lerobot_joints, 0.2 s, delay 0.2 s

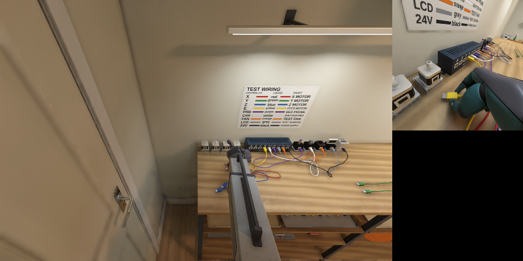R joints 24 73 104 -38 -41 96, 663 -339 871, 45 0 -90, 1 -100 0, 0, tips 17 35 122, 16 67 122, 7 33 72, -8 29 65, -17 31 57. Torso joints 714. Base. Camera 35 145 1704, 74 -23 -64, -30 -95 0
{"j1.pos": 24.2, "j2.pos": 73.1, "j3.pos": 104.3, "j4.pos": -37.8, "j5.pos": -40.7, "j6.pos": 96.3, "grip.pos": 0, "thumb_x.pos": 17.1, "thumb_y.pos": 35.4, "thumb_z.pos": 121.7, "index_x.pos": 15.7, "index_y.pos": 66.5, "index_z.pos": 122.4, "middle_x.pos": 7.1, "middle_y.pos": 33.0, "middle_z.pos": 71.5, "ring_x.pos": -8.4, "ring_y.pos": 28.7, "ring_z.pos": 64.7, "little_x.pos": -17.4, "little_y.pos": 30.6, "little_z.pos": 56.5, "t1.pos": 713.6, "forward.pos": 0.0, "left.pos": 0.0, "turn_left.pos": 0.0}

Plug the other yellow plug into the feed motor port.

{"j1.pos": 25.8, "j2.pos": 74.8, "j3.pos": 67.5, "j4.pos": -35.7, "j5.pos": -38.5, "j6.pos": 95.1, "grip.pos": 14, "thumb_x.pos": 15.6, "thumb_y.pos": 24.0, "thumb_z.pos": 121.7, "index_x.pos": 14.7, "index_y.pos": 73.4, "index_z.pos": 122.9, "middle_x.pos": 6.1, "middle_y.pos": 33.1, "middle_z.pos": 82.4, "ring_x.pos": -8.4, "ring_y.pos": 30.1, "ring_z.pos": 71.9, "little_x.pos": -17.7, "little_y.pos": 31.4, "little_z.pos": 68.0, "t1.pos": 713.6, "forward.pos": 0.1, "left.pos": 0.1, "turn_left.pos": 0.0}
